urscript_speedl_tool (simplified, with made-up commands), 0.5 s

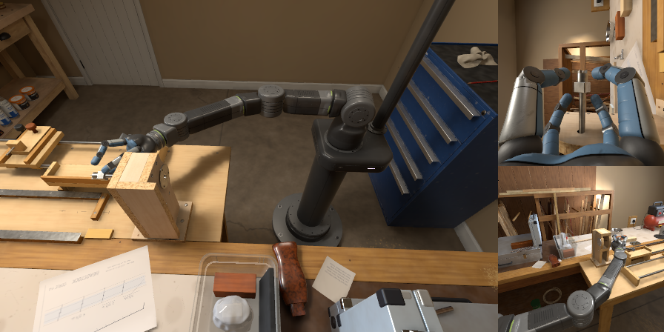R -373 498 399, -57 -9 -82, 59 65 -48, 55, tips 0 -34 146, 34 0 146, -1 37 147, -34 0 146. Camera 1560, 1 76 65, 100 -1 0

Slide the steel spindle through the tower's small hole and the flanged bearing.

speedl(in_tool([0.042, -0.042, 0.047, 0.11, 0.27, -0.12]), a=5)
rq_move(166)
set_thumb([0.000, 0.000, 0.000])
set_index([0.000, 0.000, 0.000])
set_middle([0.003, -0.006, -0.002])
set_ring([0.000, 0.000, 0.000])
